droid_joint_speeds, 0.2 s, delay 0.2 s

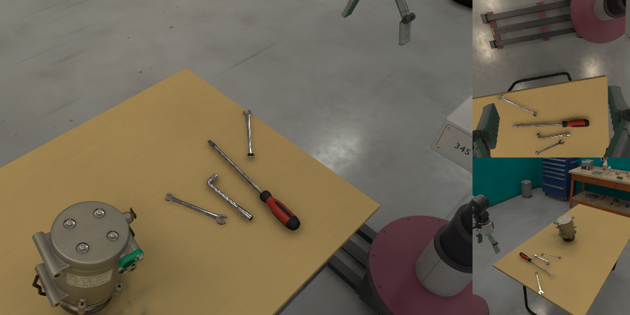R joints 70 -1 127 0 90 -70, 174 -402 1084, 0 0 -100, 0 100 0, 126. Torso joints 357. Camera 940 -17 1580, -45 -48 -76, -74 68 1

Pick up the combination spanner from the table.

[0.00, 0.03, 0.06, 0.00, 0.00, 0.00, 0.00, -0.087]
